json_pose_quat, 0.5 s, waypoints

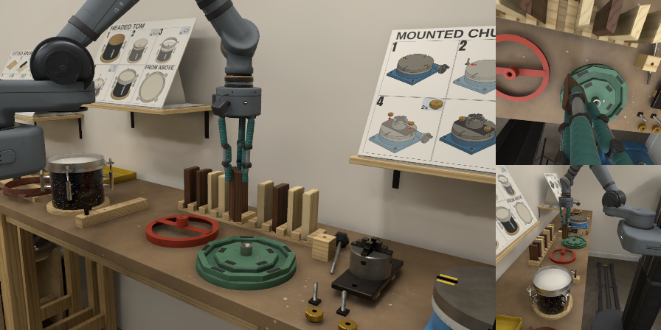R 502 -247 179, -1 0 -100, 81 -59 -1, 27. Base. Camera -251 -827 414, 79 58 -22, 59 -81 1
{"arm": {"position": [0.502, -0.247, 0.179], "rotation": [0.002, -0.892, -0.452, 0.002], "gripper": 0.027}, "base": [0.000, 0.000, 0.000]}

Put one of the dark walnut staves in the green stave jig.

{"arm": {"gripper": 0.018}, "base": [0.000, -0.048, 0.000]}
